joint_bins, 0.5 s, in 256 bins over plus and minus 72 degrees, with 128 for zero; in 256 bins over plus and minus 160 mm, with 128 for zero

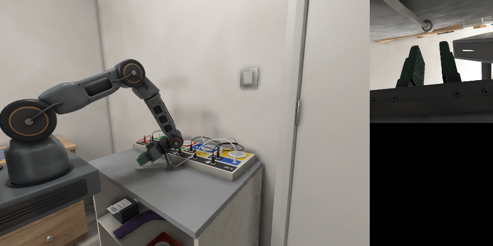R joints 12 59 93 31 83 16, 417 20 829, -57 64 -51, -75 -67 0, 26. Torso joints 512. Base. Camera -15 -639 1140, 74 65 -18, 66 -75 -3

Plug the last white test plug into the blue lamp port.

128 135 124 128 126 125 59 128 128 128 128
